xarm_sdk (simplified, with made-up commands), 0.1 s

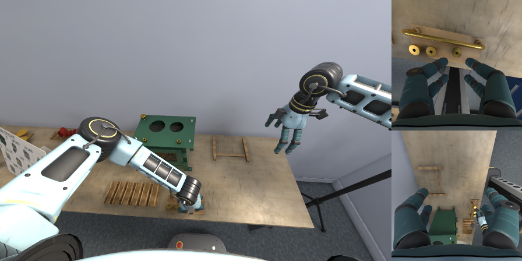R 455 -271 382, -1 2 -100, -100 -1 1, 101, tips 19 -59 131, 19 59 131, -19 59 131, -19 -59 131. L 274 35 86, 0 0 -100, 18 -98 0, 30, tips 18 23 131, 19 -23 131, -19 -23 131, -19 23 131. Base. Camera 131 2 782, 64 4 -77, 6 -100 0
right.set_servo_cartesian([455.4, -270.9, 381.5, 179.6, 1.3, -89.7])
right.set_gripper_position(770)
right.move_thumb(18.9, -58.6, 130.8)
right.move_index(18.6, 58.8, 131.1)
right.move_middle(-18.6, 59.4, 131.0)
right.move_ring(-18.6, -58.7, 131.2)
left.set_servo_cartesian([273.8, 34.6, 86.0, -179.7, 0.0, 10.3])
left.set_gripper_position(229)
left.move_thumb(18.0, 23.0, 131.1)
left.move_index(18.6, -23.2, 130.7)
left.move_middle(-18.6, -23.2, 131.3)
left.move_ring(-18.6, 23.2, 130.7)
base.move(0.0, 0.0, 0.0)

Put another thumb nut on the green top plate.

right.set_servo_cartesian([455.4, -270.6, 381.5, 179.6, 1.4, -89.7])
right.set_gripper_position(773)
right.move_thumb(18.9, -58.8, 130.7)
right.move_index(18.6, 59.4, 130.6)
right.move_middle(-18.6, 59.1, 130.6)
right.move_ring(-18.6, -59.3, 130.9)
left.set_servo_cartesian([272.9, 34.3, 79.3, -179.9, -0.3, 10.1])
left.set_gripper_position(227)
left.move_index(18.6, -22.7, 130.6)
left.move_middle(-18.6, -23.0, 131.1)
left.move_ring(-18.6, 23.0, 130.8)
